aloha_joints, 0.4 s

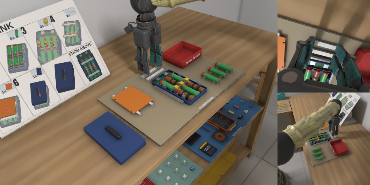R joints 109 -2 72 67 -65 -81 44, 803 244 52, 0 -1 -100, 34 -94 1, 50. Torso joints 438. Camera 103 533 556, 73 -24 -64, -39 -92 -9
[1.902, -0.034, 1.252, 1.175, -1.138, -1.416, 0.769, 0.45, 0.438]

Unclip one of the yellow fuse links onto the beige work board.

[1.974, 0.054, 1.269, 1.448, -1.130, -1.372, 0.935, 0.14, 0.439]
